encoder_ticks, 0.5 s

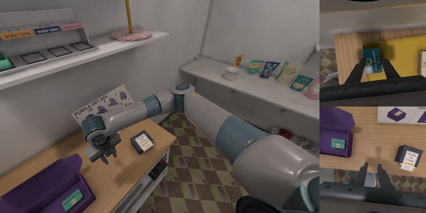R joints 76 4 -94 107 68 -87 74, 471 121 230, 12 7 -99, 50 -87 0, 34. L joints 45 94 -112 103 58 -35 157, 164 697 30, -12 16 -98, 81 59 0, 55. Torso joints 907. Base. Camera 134 -20 819, 71 -22 -67, -30 -96 0
2915,2090,981,3268,2817,1053,2894,34,2555,3122,779,3215,2709,1648,3833,55,907,0,0,2048

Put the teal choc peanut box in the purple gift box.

2915,2090,982,3266,2818,1053,2893,34,2640,3207,863,3409,2682,1460,3688,53,907,0,0,2048
